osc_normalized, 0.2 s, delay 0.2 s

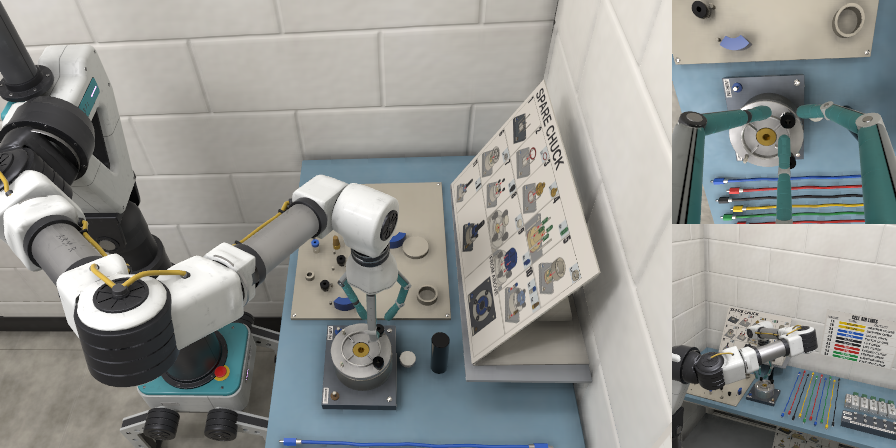R 542 -234 100, 0 0 -100, 84 -54 -1, 35, tips 0 -23 199, 21 12 199, -20 12 199. Base. Camera 591 -821 1073, -10 64 -76, 99 5 -9

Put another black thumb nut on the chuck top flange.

[-0.117, 0.150, -0.037, -0.010, -0.012, 0.323, 0.61, 0.000, 0.000, 0.000, 0.000, 0.000, 0.000, 0.000, 0.000, 0.000, 0.000, 0.000, 0.000]
